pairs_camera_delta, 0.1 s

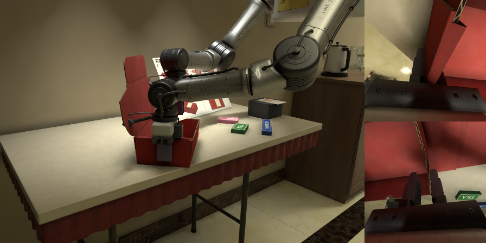R -15 -38 1008, 6 97 25, 13 -26 96, 20. L -47 94 810, -1 96 27, 14 -26 96, 9. Base. Camera 338, 1 -96 -27

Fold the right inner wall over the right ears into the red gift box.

R: position x=+0 y=-1 z=+2 rotation rx=-0.5 ry=+0.0 rz=+0.0 grip=-20 | L: position x=+1 y=+4 z=+1 rotation rx=+0.0 ry=-0.1 rz=+0.0 grip=-9 | base forward=+0 left=+0 turn_left=+0.0
